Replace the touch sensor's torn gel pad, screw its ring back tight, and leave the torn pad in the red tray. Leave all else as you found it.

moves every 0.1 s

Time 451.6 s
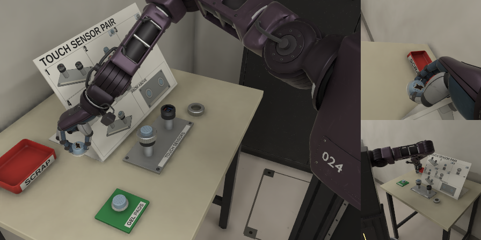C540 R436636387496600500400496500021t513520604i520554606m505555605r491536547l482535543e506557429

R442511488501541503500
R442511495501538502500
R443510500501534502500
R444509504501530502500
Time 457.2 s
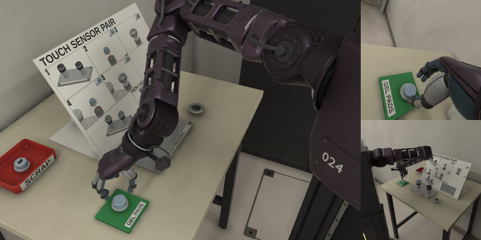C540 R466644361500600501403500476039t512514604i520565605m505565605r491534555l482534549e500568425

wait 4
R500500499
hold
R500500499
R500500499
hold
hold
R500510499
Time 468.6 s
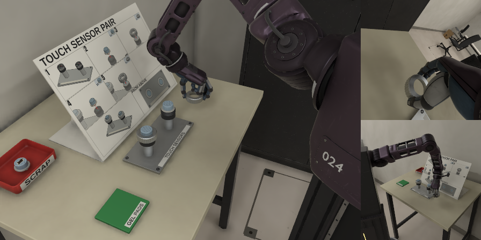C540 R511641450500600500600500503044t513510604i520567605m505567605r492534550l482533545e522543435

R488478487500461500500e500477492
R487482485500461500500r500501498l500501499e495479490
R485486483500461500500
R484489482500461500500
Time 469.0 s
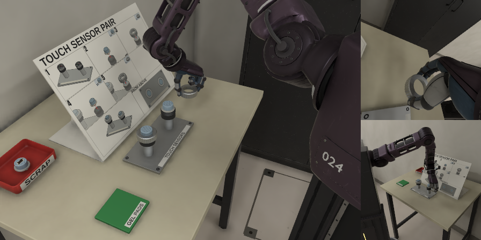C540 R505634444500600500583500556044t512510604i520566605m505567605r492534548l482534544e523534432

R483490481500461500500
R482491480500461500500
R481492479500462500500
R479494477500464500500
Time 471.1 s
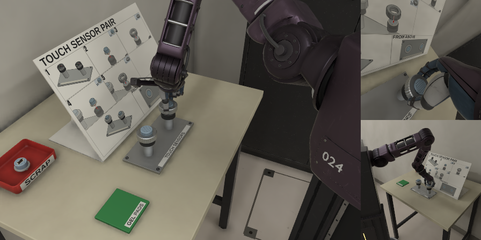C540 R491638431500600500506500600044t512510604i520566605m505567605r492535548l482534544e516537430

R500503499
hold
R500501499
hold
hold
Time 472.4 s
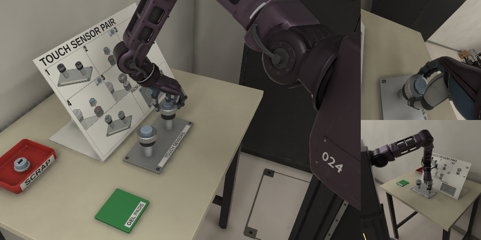C540 R492638431500600501598500520044t512510604i521566605m505567605r492535548l482534544e507541427

R500501497499563500500
R500501497499563500500t504532492i497484497m500484495r500501499l500501499
R500501497500563500500
R499501498500562500500
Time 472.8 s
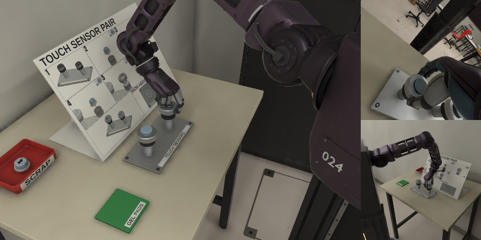C540 R492639431501600500577500437044t514510604i519566605m506567605r492535547l482535543e509543428

R499500498500562501500
R499500498500562501500
R499500499500562500500t501532492m500485496r500501500
R499500499500562500500
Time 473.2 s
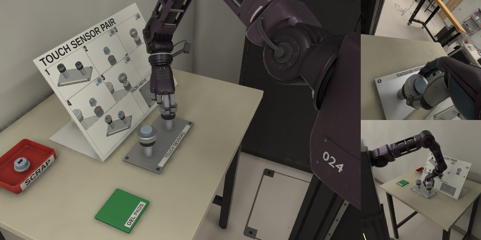C540 R492639431500600500501500400044t514510605i519567605m506567605r492536547l482535543e515540431

R499500499500562500500
R499500499500562500500
R499500500500562501500t500532492i499485497m499485496e546492512
R498500500500561501500
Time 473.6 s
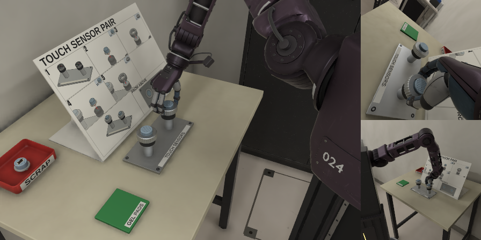C540 R491639431500600500423500436044t514510604i520566605m506567605r492536547l482535543e529535434

R499499500500554501500
R500500500500546500500
R501500499500543499500e583553511
R501501499499547499500e569565504
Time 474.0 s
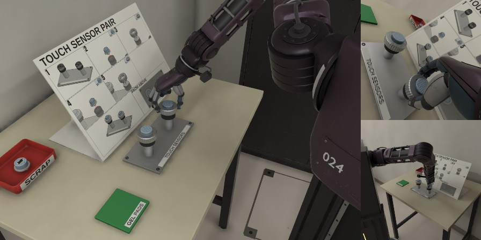C540 R492639430501600499400501498044t511511604i520567605m506568605r492536547l482535543e560546439

R500501500501555500500e537558500
R500500500501560500500e500534503
R499500501502562500500e464509508
R499500501501562500500t504529493i497482497m499481495e437492508
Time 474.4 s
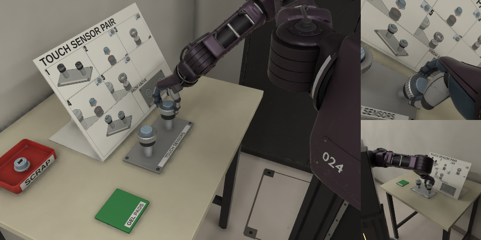C540 R492639430500600499432501573044t511512604i521568605m506569605r492536547l482535543e564561440

R500499500502561500500e424482504
R500499501502556500500e420474495
R500499500502551499500e426470488
R501500498501542499500t502531492i499484497m500484496e442477485
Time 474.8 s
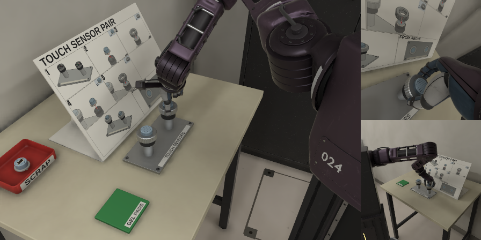C540 R491639431500600500502500600044t513510605i519567605m505567605r492536547l482535543e534552440

R501500498501524500500
R501500498500509500500
hold
hold
R500499499500500500500
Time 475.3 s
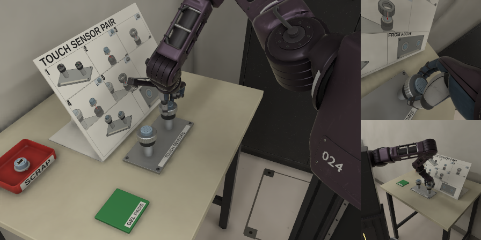C540 R491639431500600500516500599044t513510605i521567605m506568605r492536547l482535543e526550438

hold
hold
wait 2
R500500498500499500500t501516497i499492499m500492498
R501500498500498500500t500501500i501500500m500499500e497496498
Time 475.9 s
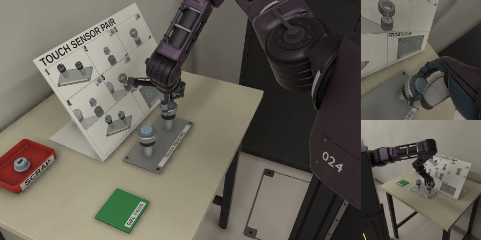C540 R491639431500600500516500599045t513510605i521567605m506568605r492536547l482535543e527550438

R501500498500498500500t500498500i500502500m500502500
R500500498500496500500t500496500i500504500m500504500
R500500498500487500500t499491500i499509500m500509500r500500501l500500501
R500499499500474500500t499493500i499509500m499509500r500497503l501497503
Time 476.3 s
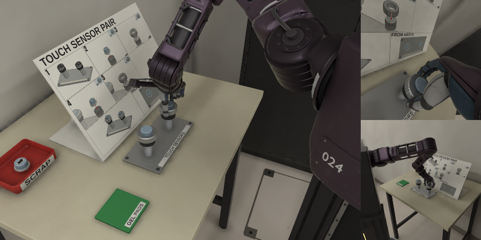C540 R492639431500600500507500600054t513506605i521572605m506572605r492536547l482535543e526548437

R500499500500458500500t500497500i499504500m499504500r500499504l500499504
R500499499500446501500t500501500m499499500r500497504l500498505
R500499498500440501500i500498500r500500505
R500499498500438500500l501499503
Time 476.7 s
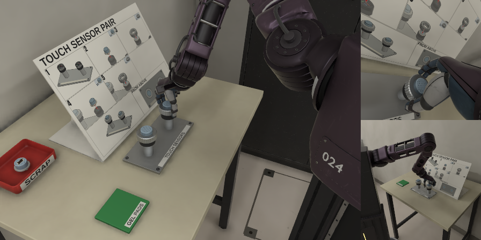C540 R491639431500600500442500581061t513503605i520576605m505576606r492533552l482533548e534540437

R500499499500438500500
R500499499500438501500r500500502
R501499499500438501500l500500501
R502500500500438500500
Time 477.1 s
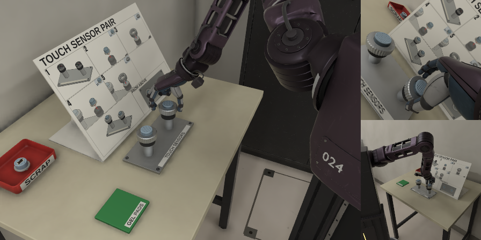C540 R491639430499600500400499506060t513503605i520575605m505575606r492534555l482532549e549538438

R502500501500439499500
R501500501500439499500
R500500500500438500500
R499499499500438500500
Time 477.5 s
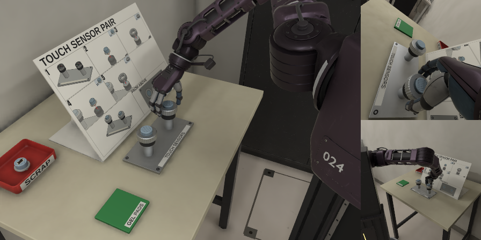C540 R492639431500600500431500428060t513503605i520575605m505575606r492534555l482532550e557554441

R498499498500438500500
R498499498500439500500
R498498499500438500500e443498496
R498498499500438499500e436483489
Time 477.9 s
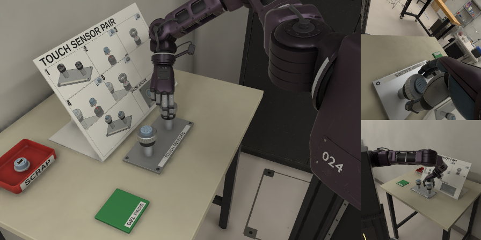C540 R492639431499600501511501401060t513503605i520575605m505575606r492534555l482532550e540559442

R498499498500437499500e435478483
R498500497500438499500e444480480
R499500497500438499500e454482479
R500501497500439499500e464484480
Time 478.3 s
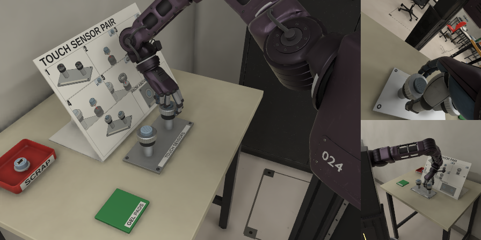C540 R491638431500600500584500445060t513503605i520575605m505575606r492534555l482532550e518549435

R500501498500438500500e471484481
R500500498500439500500e474479479
R501499498500439500500
R501499498500439499500e491483488
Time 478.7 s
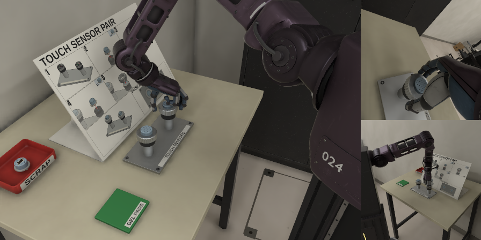C540 R492639431500600500595500530060t513503605i520575605m505575606r492534555l482532550e508541427

R500499499500440500500
R500499500501439500500
R500499500501439501500
R500499499500443501500
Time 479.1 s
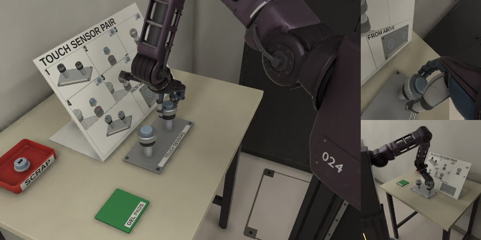C540 R491639431500600500538500592060t513503605i520575605m505575606r492534555l482532550e507535424

R501499498500463500500
R500500498500485500500
hold
R500500500
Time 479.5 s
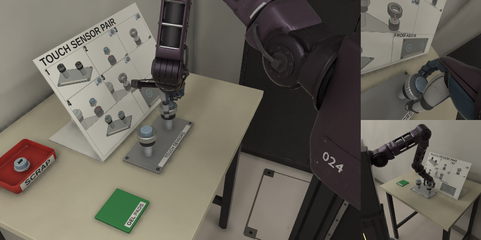C540 R491639430500600500506500600060t513503605i520575605m505575606r492534555l482532550e507533423

hold
Rt500511500i500488500m500488500
R500499499500501500500
Rt500511500i500489500m500489500
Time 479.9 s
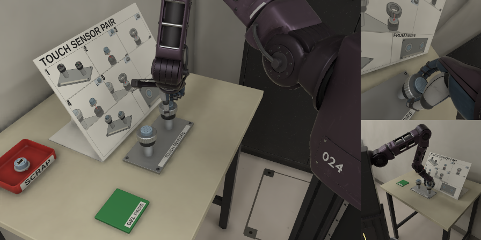C540 R492639431500600500507500600047t513509605i520569606m505569606r492534555l482532550e507533423

R500500499500502500500t500502500i499498500m500498499
R500500498500508500500t501515498i499494499m500493497r500500498l500501498
R500500498500519500500t502526495i498488498m500488496l501500498
R500500499501534500500t503529493i498485498m500485496r500500497
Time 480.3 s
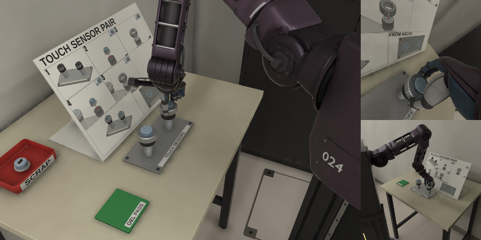C540 R492639431500600500520500598045t512510605i520568605m505568605r492534554l482533549e507533423

R500499500501548500500t503530492i498483497m499482495l501500498
R500499500500558500500r500500498
R500499499500562500500r500500498l500500498e501517508
R500499499500562500500t504531492m500484496r500500498l500500498
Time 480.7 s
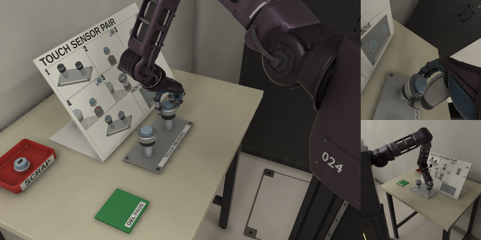C540 R492639431500600500582500558044t512511604i520568605m504567605r492534552l483533547e507539425

R500499499500562500500
R500499499500562500500r500500498l500500498
R500499499500561500500
R500499499500562500500
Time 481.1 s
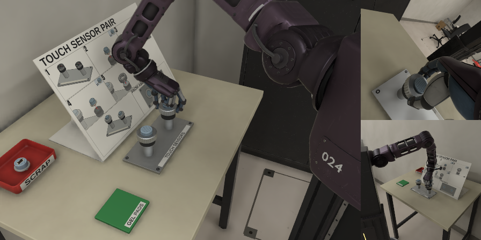C540 R492639431500600500596500474044t513511604i520568605m504567605r492534550l482533545e508543428

R500499499500561500500r499501498l500501499
R500499499500562500500
R500499499500561500500
R500499499500562500500e520493509
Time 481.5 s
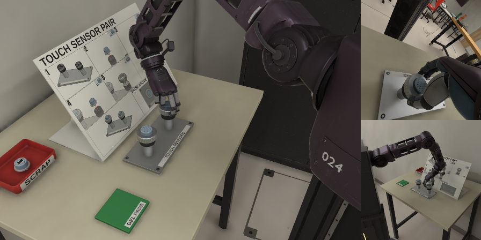C540 R492639431500600500542500409044t513511604i520568605m504567605r491534548l482534544e512542430

R500499498500562500500
R500499498500562500500t501530492i499483497r500501499l500501499
R500499499500561500500
R500499499500561501500
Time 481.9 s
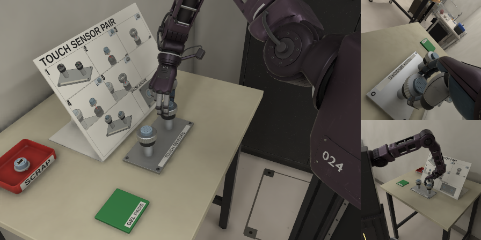C540 R491639431500600500456500410044t513510604i520567605m505567605r491535547l482535543e523537433

R499499499501561501500
R499499499500556500500
R500498499500547500500
R500499499500539500500
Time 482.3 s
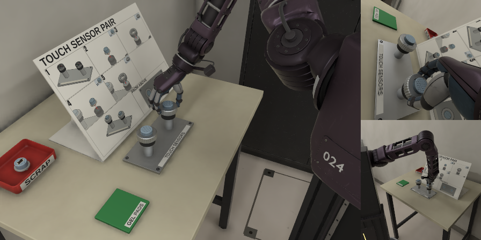C540 R491639431500600500406500467044t513510604i521567605m505567605r491535547l482535543e546538437

R501499498500538499500e578559508
R501500498499545499500e563566501
R500500499501554500500e534562498
R500499499501560500500
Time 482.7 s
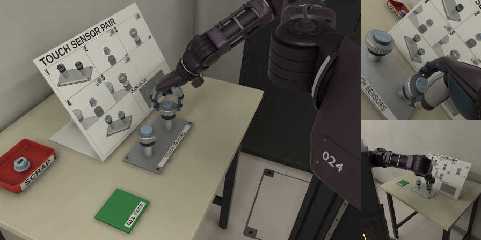C540 R492639431501600499405501530044t510511604i521568605m505568605r491535547l482535543e571562438

R499499499501561500500e472523507
R499499499501562500500t505530493m500483495r500501500e435484514
R499499499502561500500e410459509
R499498499502555500500e404448497
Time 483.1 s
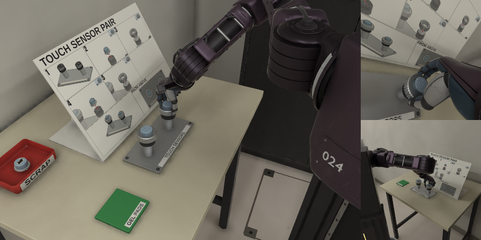C540 R492639431500600499461501592044t512511604i521568605m505567605r492536547l482535543e551562442

R499499499501547499500e418455487
R499500498501539499500e440473484
R499499498501525500500
hold
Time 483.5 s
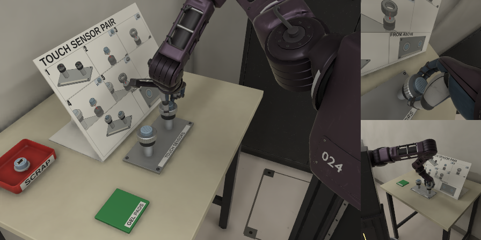C540 R492639431500600500515500599044t512510604i521567605m505567605r492536547l482535543e527550438

hold
R500499498
Rt505532492m500485496
Rt503523496i498489499m500489498e498497499
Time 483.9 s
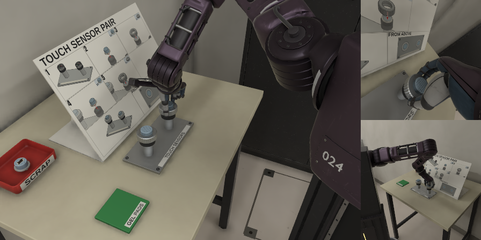C540 R492639431500600500516500599044t512510604i521567605m505567605r492536547l482535543e527550438

Rt501507500i499497500m500497500
R499499498500499499500t500499500i500501500m500501500e496495498
Rt500496500i500503500m500503500
R500499499500496500500t500494500i500505500m500505500
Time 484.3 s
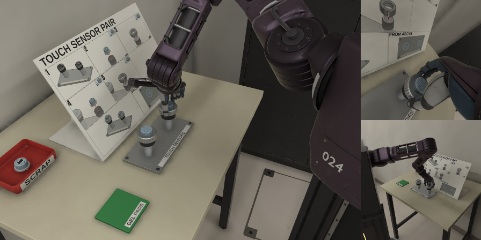C540 R492639431500600500515500599049t512508605i520570606m505569606r492536547l482535543e525548437

R500500499500485500500t500491499i500509499m500509499r500500503l501498502
R500500499500472500500t500495500i500506500m500507500r500499504l500498504
R500500499500457500500t501499500i500502500m500502500r500498506l500499503
R500499499500446501500m500499500l500500505
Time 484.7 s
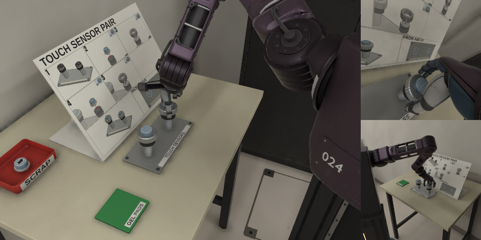C540 R491639431500600500478500598063t512501604i520577605m505577606r492535551l482533546e529544437

R501499499500440501500r500500503
R501499499500438500500t500501500r500500502
R500499499500438500500t500501500
R500499498500438500500l500500501
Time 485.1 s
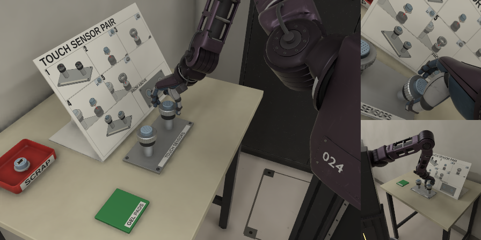C540 R491639431500600500412500547060t513503604i520575605m505576605r492534554l482533549e540536436

R501499499500437500500r500499501
R502499500500438500500
R502500501500438500500
R502501501500439500500
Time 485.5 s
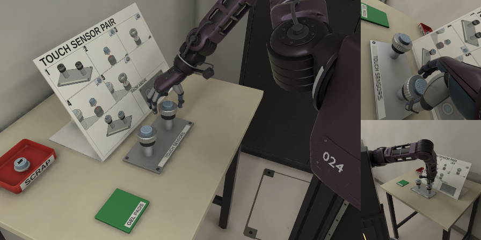C540 R491639430500600500408500462060t513503604i520575605m505575605r492534555l482533550e557547439

R500500500500438499500
R499499499500438500500
R498499498500438500500
R498499498500439500500
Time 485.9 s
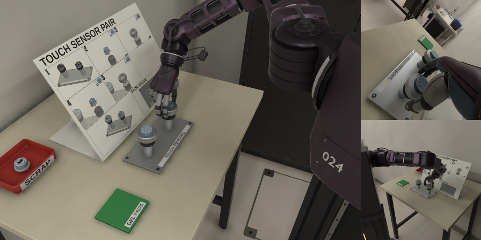C540 R492639431500600501470500405060t513503604i520575605m505575605r492533555l482533550e551560442

R498498499500438499500e441493495
R498498499500438499500e435481489
R498499497500438499500e437476483
R499500497500438499500e445480480
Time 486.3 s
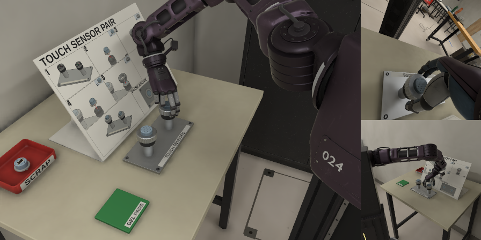C540 R492638431499600501554501416060t513503604i520575605m505575605r492533555l482533550e527554439

R500501497500438499500e455484480
R500501497500438500500e465484481
R500500498500439500500e471482481
R500500498500439499500e474479479
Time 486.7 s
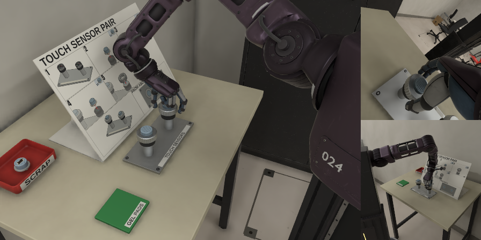C540 R492639431499600500599501488060t513503604i520575605m505575605r492533555l482533550e512546431

R500500498501439499500
R500499499501439500500
R500499500500439500500
R501499500500439500500
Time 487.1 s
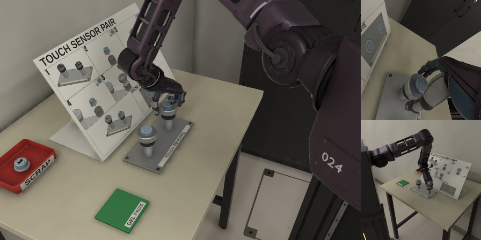C540 R491639431500600500572500569060t513503604i520575605m505575605r492533555l482533550e508539426

R500499499500439500500
R500499498500444501500
R500500498500466501500
R501500499
